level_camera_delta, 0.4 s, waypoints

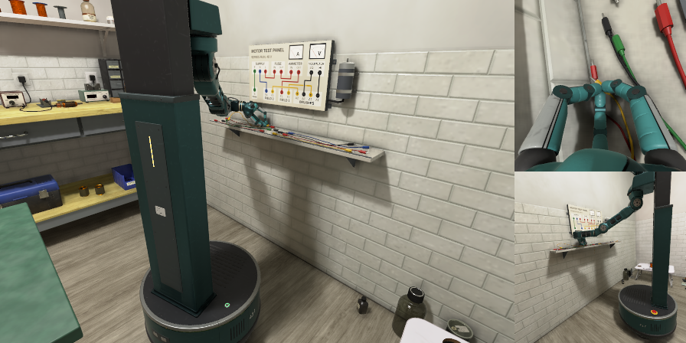R 49 309 1531, 75 65 -12, -64 76 11, 3, tips 0 -6 148, 9 5 152, -10 6 151. Base. Camera 1133, 0 37 93, 100 -1 0

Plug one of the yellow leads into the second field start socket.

R500500500500500500497t500502499i488493493m512493493 B500500500
